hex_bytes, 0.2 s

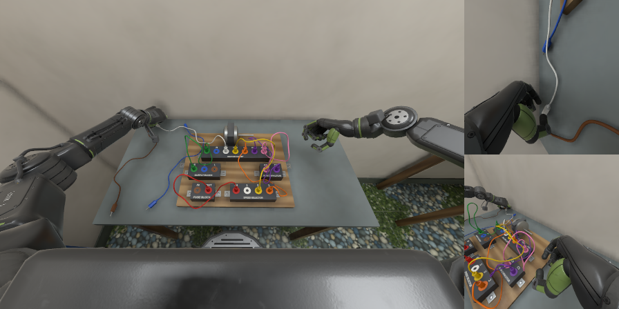R 263 437 334, -54 80 -25, -40 1 92, 12, tips 17 28 106, 17 66 108, 6 44 74, -10 41 66, -21 39 60. L -380 574 570, -48 80 35, -65 -6 -76, 12, tips 18 -28 106, 17 -67 108, 6 -43 74, -10 -40 66, -22 -39 60. Base. Head 0 56. Camera 588, 0 83 56, 100 0 0

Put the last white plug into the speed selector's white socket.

800800800800800800E0580080080080080080080080080080080080080080080082480682A800800800E0A800800800800800800800800800800800800800800800800800800800800
